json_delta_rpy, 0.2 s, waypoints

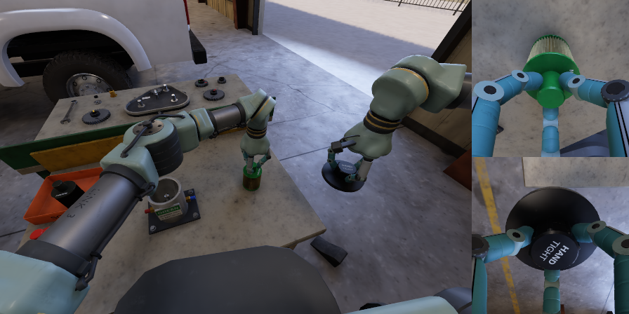R 379 -358 225, 1 0 -100, 95 -33 1, 40, tips 0 -26 145, 27 16 146, -22 15 145. L 532 -140 109, 0 0 -100, 2 -100 0, 22, tips 0 18 146, 15 -9 146, -18 -10 146. Base. Camera 106 -16 611, 69 -10 -72, -15 -99 0

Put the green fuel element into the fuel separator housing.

{"right": {"position": {"x": -0.2, "y": 0.1, "z": 0.7}, "grip": 0.18, "thumb": {"thumb_x": 2.0, "thumb_y": 21.9, "thumb_z": -10.4}, "index": {"index_x": -43.8, "index_y": -22.3, "index_z": -33.0}, "middle": {"middle_x": 35.9, "middle_y": -9.4, "middle_z": -21.0}}, "left": {"position": {"x": -0.3, "y": -0.3, "z": 0.3}, "rotation": {"roll": -0.1, "pitch": 0.0, "yaw": 0.0}, "grip": 0.04, "thumb": {"thumb_x": 0.0, "thumb_y": -25.2, "thumb_z": -13.5}, "index": {"index_x": -28.5, "index_y": 16.5, "index_z": -21.1}, "middle": {"middle_x": 30.9, "middle_y": 17.3, "middle_z": -21.7}}, "base": {"forward": 0.0, "left": -0.1, "turn_left": 0.0}}
